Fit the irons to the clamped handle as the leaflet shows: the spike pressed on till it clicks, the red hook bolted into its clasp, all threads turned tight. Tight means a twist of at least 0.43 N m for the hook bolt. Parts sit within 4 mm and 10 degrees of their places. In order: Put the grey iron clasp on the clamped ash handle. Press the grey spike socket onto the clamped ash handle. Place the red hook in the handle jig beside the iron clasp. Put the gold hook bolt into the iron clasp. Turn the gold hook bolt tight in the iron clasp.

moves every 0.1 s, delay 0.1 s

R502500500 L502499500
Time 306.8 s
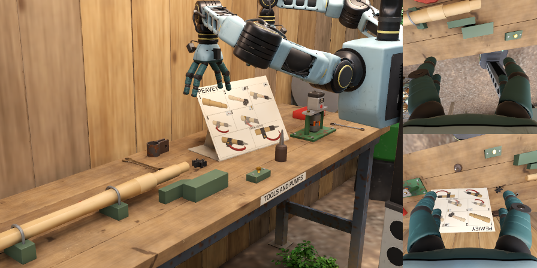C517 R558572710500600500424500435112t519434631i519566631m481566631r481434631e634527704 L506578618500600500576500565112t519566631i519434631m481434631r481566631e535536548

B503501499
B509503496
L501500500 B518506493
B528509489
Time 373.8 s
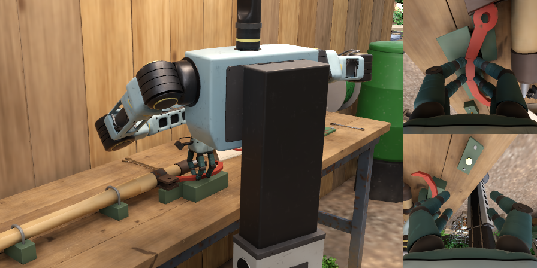C517 R551624661494594466599500484068t519458631i519542631m481542631r481458631e625567652 L501652633502600499449502586010t519514629i519488630m481488631r481514630e441601584

hold
L500498498
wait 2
L497498496
L495498493
L491498489
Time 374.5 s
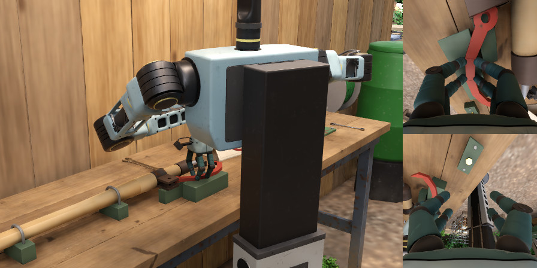C517 R551624661494594466599500484068t519458631i519542631m481542631r481458631e625567652 L500652632502600499449502586010t519514629i519488630m481488631r481514630e441601583

L489498486
L488499485
L489499486
L493499490
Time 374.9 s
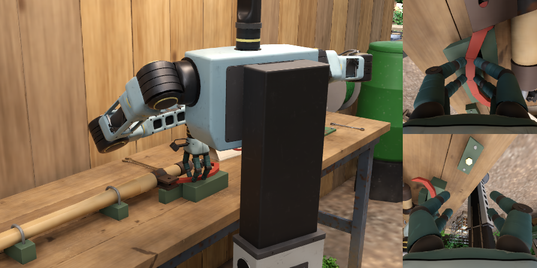C517 R551624661494594466599500484068t519458631i519542631m481542631r481458631e625567652 L497652629502600499449502586010t519514629i519488630m481488631r481514630e437601580

L496499493
hold
hold
L499498499
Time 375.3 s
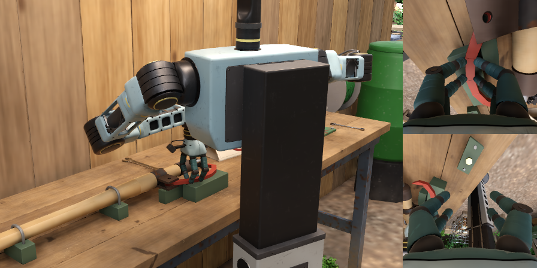C517 R551624661494594466599500484068t519458631i519542631m481542631r481458631e625567652 L495652626502600499449502586010t519514629i519488630m481488631r481514630e435601578

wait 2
Rt500498501i500501501m500501500r500499500
Rt500493502i500507502m500507501r500493501
Rt500484501i500515501m500516501r500485501
Rt500480500i500520500m500521500r500479500 Lt500466478i500547453m500547451
Rt500484499i500517499m500518499r500482499
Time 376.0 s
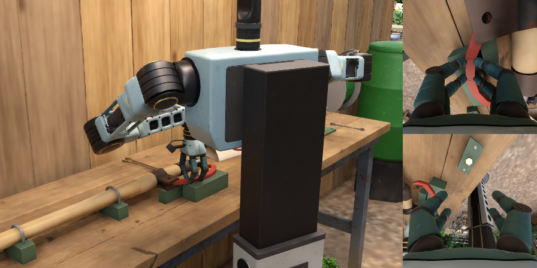C517 R551624661494594466599500484083t519450633i519549632m481548632r481452632e625567652 L495652626502600499449502586010t519514629i519488630m481488631r481514630e435601578

hold
hold
hold
hold
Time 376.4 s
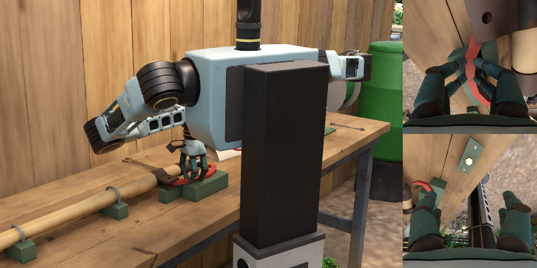C517 R551624661494594466599500484112t519434631i519566631m481566631r481434631e625567652 L495652626502600499449502586010t519514630i519488630m481488631r481514630e435601578

R500505498t500512500i500488500m500488500r500512500 L500500498501500499500t500481491i500530481m500531480r500469482
R500512498 Lt500499500i500499500m500500501r500499500
R500527498t500510499i500489499m500489499r500511499 Lt500502500i500498500m500498500r500502500
R499540499t500509499i500490499m500489499r500510499 L500498499501500499500t500504500i500496500m500496500r500504500
R499551499500500500500t500511499i500489499m500488499r500511500 L500495499t500509500i500491500m500490499r500508500
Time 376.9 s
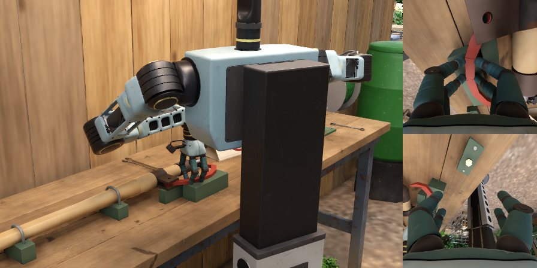C517 R551627661494594466599500483093t519446632i519555631m481555631r481445631e625568652 L495652626503600500449502586015t519516630i519485631m481485632r481516631e435601577

R500554499t500512493i500488493m500487493r500512494 L499489499500500500500t500510501i500489500m500488499r500508500
R500548499t500513486i500486487m500486487r500512488e492512504 L497478500499499501500t500506501i500493500m500492500r500506500
R500537498t500515483i500483483m500484483r500517482 L494468503499498501500m500497500
R500523498t500512487i500487486m500487486r500514485 L482463510498495501500
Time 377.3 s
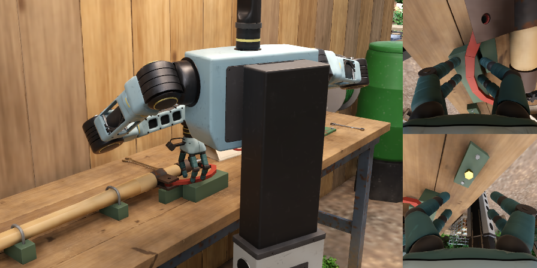C517 R551645661495594465599500484063t519461625i519540626m481540625r481459627e622573653 L495649626503600500449502586034t519525631i519476631m481475631r481524631e434600578

R500512498t500510491i500490490m500490490r500511489 L468466518496491501500e486475509
Rt500507495i500492493m500492493r500509493 L451476527495487501500e483473506
Rt500502499i500496498m500496498r500505498 L440487533495485502500
Rt500509495i500485492m500485492r500515492 L432497535496483503500
